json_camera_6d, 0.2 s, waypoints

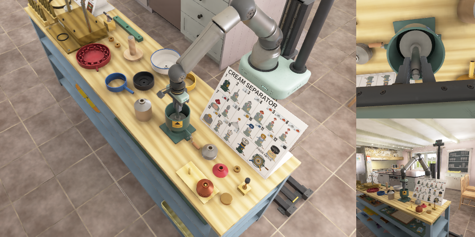R -3 -52 1386, 0 60 80, -62 -63 48, 18. Base. Camera 2049, 0 -60 -80
{"arm": {"position": [-0.003, -0.052, 1.386], "rotation": [-0.786, 0.494, -0.372, -0.619, -0.626, 0.475], "gripper": 0.018}, "base": [0.000, 0.000, 0.000]}

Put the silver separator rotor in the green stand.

{"arm": {"position": [-0.003, -0.052, 1.386], "rotation": [-0.786, 0.496, -0.370, -0.619, -0.626, 0.475], "gripper": 0.030}, "base": [0.000, 0.000, 0.000]}
